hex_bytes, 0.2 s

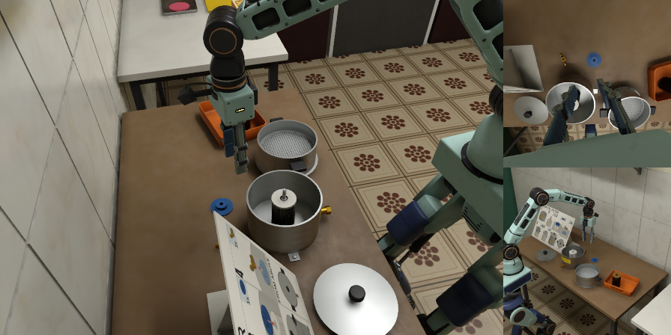R -53 568 619, 0 100 0, -41 0 91, 49. Camera 761, -2 70 72, 100 3 0

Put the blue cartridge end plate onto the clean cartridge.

9029139B6800800800A4F
